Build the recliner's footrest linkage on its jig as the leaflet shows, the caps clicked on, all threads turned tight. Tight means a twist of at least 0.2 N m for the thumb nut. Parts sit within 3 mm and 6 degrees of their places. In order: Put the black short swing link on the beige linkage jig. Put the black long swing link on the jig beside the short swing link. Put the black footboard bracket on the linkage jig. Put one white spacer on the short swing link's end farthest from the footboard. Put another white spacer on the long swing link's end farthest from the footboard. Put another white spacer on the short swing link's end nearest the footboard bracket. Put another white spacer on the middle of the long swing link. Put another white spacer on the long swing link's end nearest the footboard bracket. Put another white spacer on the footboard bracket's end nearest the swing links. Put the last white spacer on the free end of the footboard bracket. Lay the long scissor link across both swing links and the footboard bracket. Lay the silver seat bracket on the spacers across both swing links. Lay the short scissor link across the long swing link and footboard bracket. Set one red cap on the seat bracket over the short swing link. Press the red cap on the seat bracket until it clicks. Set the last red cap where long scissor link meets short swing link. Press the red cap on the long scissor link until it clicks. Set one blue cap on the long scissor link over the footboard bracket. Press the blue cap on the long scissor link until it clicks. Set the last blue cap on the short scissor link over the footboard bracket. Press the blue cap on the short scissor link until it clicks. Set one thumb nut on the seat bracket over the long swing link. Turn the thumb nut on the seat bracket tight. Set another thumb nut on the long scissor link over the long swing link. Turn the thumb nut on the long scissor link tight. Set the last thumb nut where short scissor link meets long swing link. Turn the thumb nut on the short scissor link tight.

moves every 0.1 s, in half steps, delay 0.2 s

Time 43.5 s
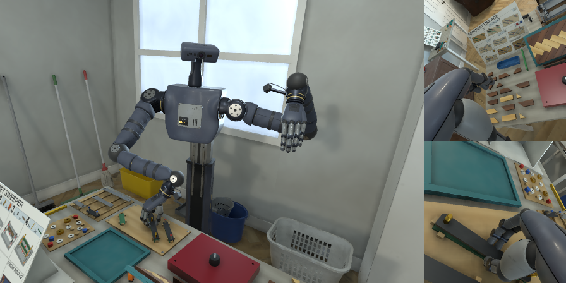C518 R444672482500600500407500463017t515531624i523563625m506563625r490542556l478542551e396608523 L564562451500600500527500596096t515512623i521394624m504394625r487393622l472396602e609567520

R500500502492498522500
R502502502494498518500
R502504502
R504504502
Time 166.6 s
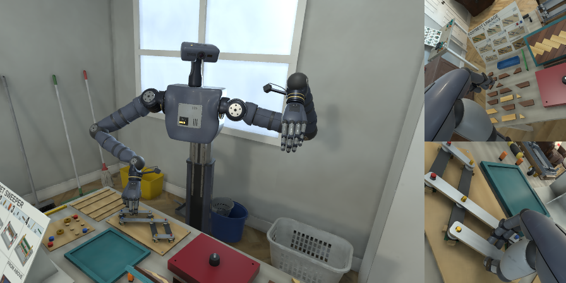C518 R419670501499600498503498400017t515531624i524563625m506563625r490542556l478542551e355597570 L564562451500600500527500596096t515512623i521394624m504394625r487393622l472396602e609567520

R502500500500504500500
R502502500500512500500
hold
R500500500500496500500
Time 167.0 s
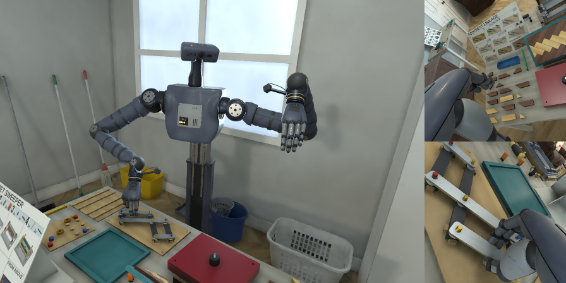C518 R420671501499600498501498400017t515531624i524563625m506563625r490542556l478542551e355598569 L564562451500600500527500596096t515512623i521394624m504394625r487393622l472396602e609567520

R498500500
Rt500511497m500494497r500501500
hold
hold
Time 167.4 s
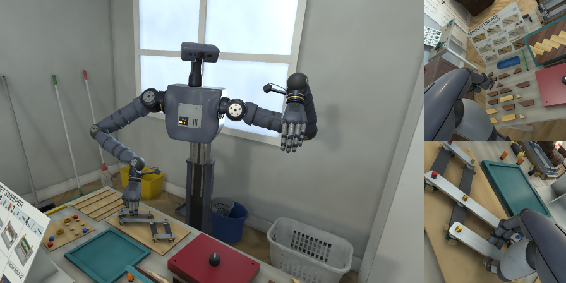C518 R420671501499600498503498400017t514531624i524563625m507563625r490543556l478542551e355597570 L564562451500600500527500596096t515512623i521394624m504394625r487393622l472396602e609567520

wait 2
Rt500507498i500497499m500497498
Rt500501500i500499500m500499500
Rt500499500i500501500m500501500
Rt500498500i500503500m500502500
Rt500498500m500502500
Rm500502500
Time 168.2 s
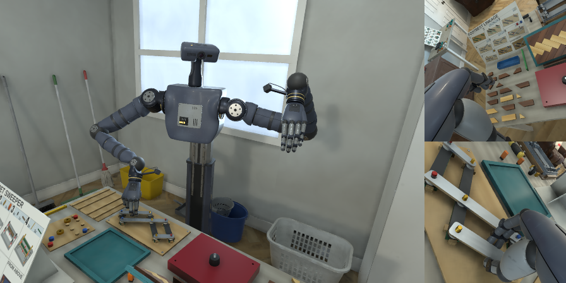C518 R420671501499600498503498400023t514528624i524566625m507566625r490543556l478542551e355597570 L564562451500600500527500596096t515512623i521394624m504394625r487393622l472396602e609567520

R500496500t500499500m500501500r500499501l500499501
R500482500r500500503
R500468500t501499500r500499504l501498505
R500462500r500498507l501499504
R500468502
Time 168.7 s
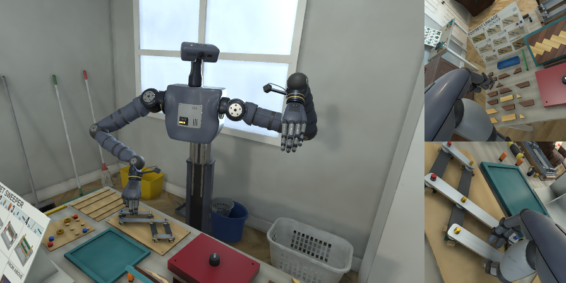C518 R420666501499600498503498400024t515527624i524567625m507566625r490542560l478540554e354596570 L564562451500600500527500596096t515512623i521394624m504394625r487393622l472396602e609567520

R500482500r500499505l501499503
R500494500r500500502
Rr500500502l501499502
Rl500500502
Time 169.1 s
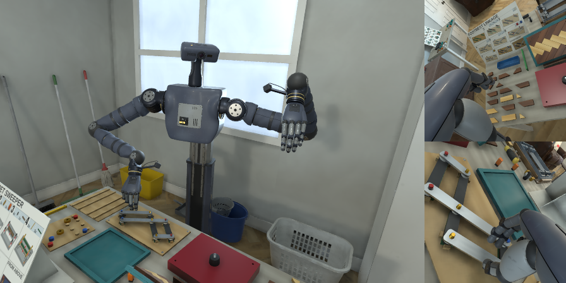C518 R420663501499600498503498400025t515527624i524567625m507566625r490540565l479539558e353594570 L564562451500600500527500596096t515512623i521394624m504394625r487393622l472396602e609567520

Ri500501500
Rt500493501i499509502m499494496
Rt500480502i497523502m498482481
Rt500469500i494531500m499479465
Rt500470497i495527497m501486462
Rt500480497i494516496m501496471
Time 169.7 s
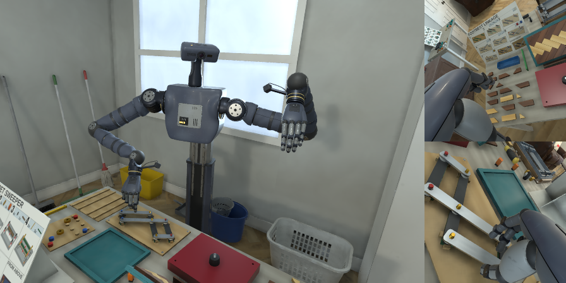C518 R420663501499600498503498400046t515508626i521590628m505548604r490540566l479539559e353594570 L564562451500600500527500596096t515512623i521394624m504394625r487393622l472396602e609567520

Rt500490498
Rm500500493
Rm500499498
Rt500505501i500498500
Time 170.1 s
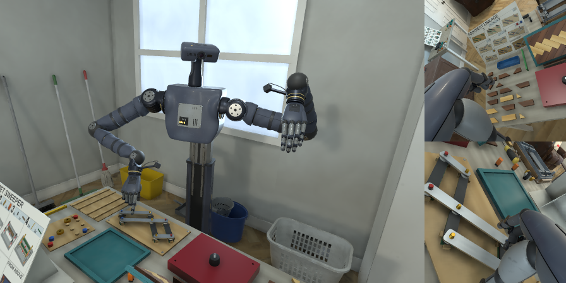C518 R420663501499600498503498400071t515488623i515605624m506544575r490540566l479539559e353594570 L564562451500600500527500596096t515512623i521394624m504394625r487393622l472396602e609567520

R494498496t500514501i500490501
R486494490t500515501i500488501e492486494
R472494478500502500500t500512500i500490500
R460498468t500512500i500490500
R446500458500504498500t500513500i500489500
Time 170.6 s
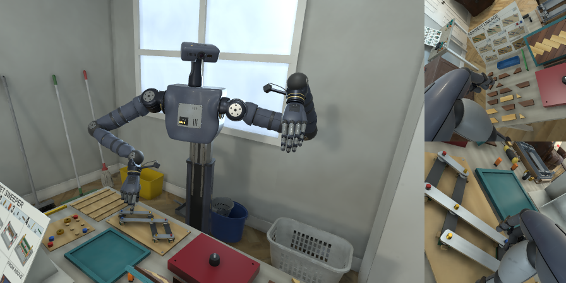C518 R418662500499600498503498400051t515502624i515593626m506543575r490540566l479539559e352592569 L564562451500600500527500596096t515512623i521394624m504394625r487393622l472396602e609567520

R436502452500506498500t500513500i500489500
R430502447500506500500t500511500i500489500
R430500445500504500500t500509500i500488500
R430500443500504500500t500508500i500488500
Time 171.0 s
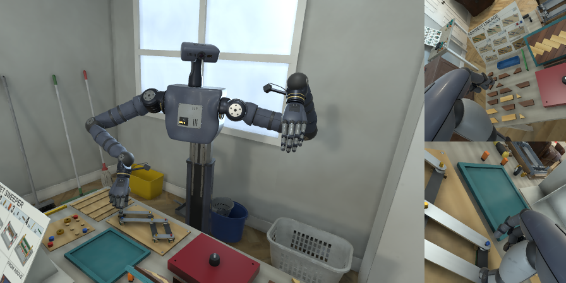C518 R403662488499600499499499400027t515519624i515578626m506543575r490540566l479539559e350588568 L564562451500600500527500596096t515512623i521394624m504394625r487393622l472396602e609567520

R428502445500506500500t500502499i500494499m500500499e496482480
R430502445500506500500t500499500i500498500m500501500
R430500445500506500500t500501499i500497499
R430500445500506500500t501515497i502484496m500500498r500500498l500501499
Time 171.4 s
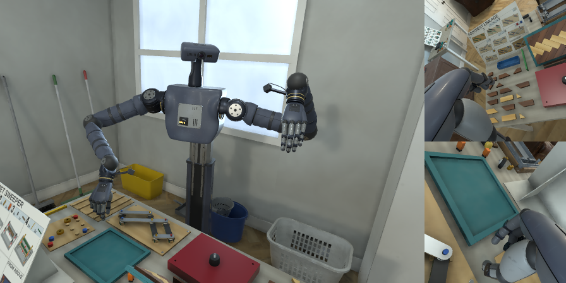C518 R390663478500600499496499400016t515525624i515568625m506543574r490540566l479539559e349584564 L564562451500600500527500596096t515512623i521394624m504394625r487393622l472396602e609567520

R430502445500506500500t500504500i499498500m500499500r501500500l500501500
R430502445500506500500t501507499i501494499m500500499r500500499
R430500445500506500500t500495502i499507502m500500501r500500501
R428502445500506500500
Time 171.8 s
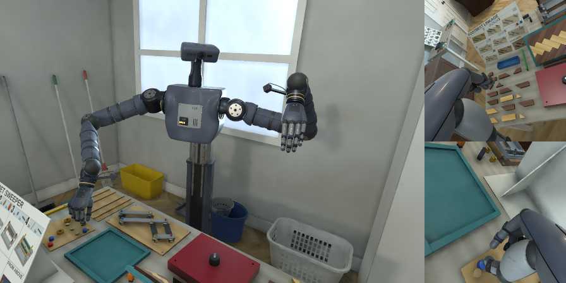C518 R373663464500600500491500400006t515531623i516561624m506543573r490540565l478540559e350583558 L564562451500600500527500596096t515512623i521394624m504394625r487393622l472396602e609567520

R430504447500506500500l501499500e512492456
R438506454500506502500
R448510460
R464518474
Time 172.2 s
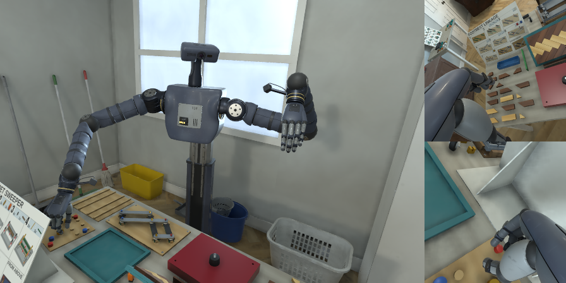C518 R359664454500600500487500401011t515528625i516565625m506544574r490540566l479539559e353582549 L564562451500600500527500596096t515512623i521394624m504394625r487393622l472396602e609567520

R480520486498502500500
R492516494
hold
hold
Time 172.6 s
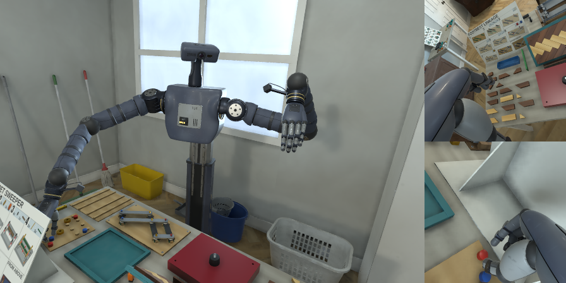C518 R353667448500600500485500401011t515528625i516565625m506544574r490540566l479539559e356584544 L564562451500600500527500596096t515512623i521394624m504394625r487393622l472396602e609567520

R502514500
R502528502502500502500
R500530502
R498524500
